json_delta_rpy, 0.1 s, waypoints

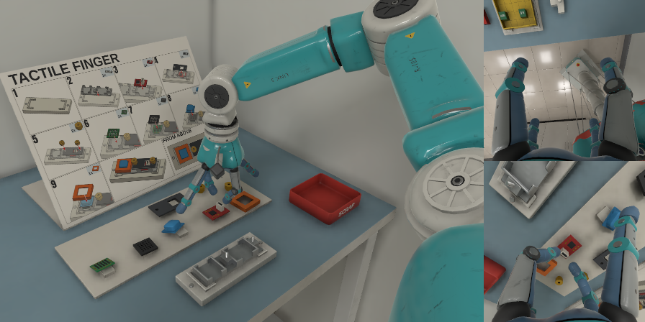R 325 -632 58, 0 0 -100, 78 -62 0, 22, tips 0 -17 122, 93 0 112, 0 19 122, -94 0 111. L 416 -50 260, 0 0 -100, 0 -100 0, 126, tips 0 73 123, 73 0 123, 0 -73 123, -73 0 123. Camera 208 36 536, 10 -85 -51, -99 -14 4

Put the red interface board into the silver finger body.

{"right": {"position": {"x": 3.7, "y": -11.7, "z": 0.7}, "rotation": {"roll": -0.5, "pitch": -0.1, "yaw": 0.0}, "grip": 0.06, "thumb": {"thumb_x": 0.0, "thumb_y": 8.0, "thumb_z": -3.0}, "index": {"index_x": 0.0, "index_y": 0.0, "index_z": -1.0}, "middle": {"middle_x": 0.0, "middle_y": -13.0, "middle_z": -5.0}, "ring": {"ring_x": 1.0, "ring_y": 0.0, "ring_z": 1.0}}, "left": {"position": {"x": -0.8, "y": 1.0, "z": 0.1}}}
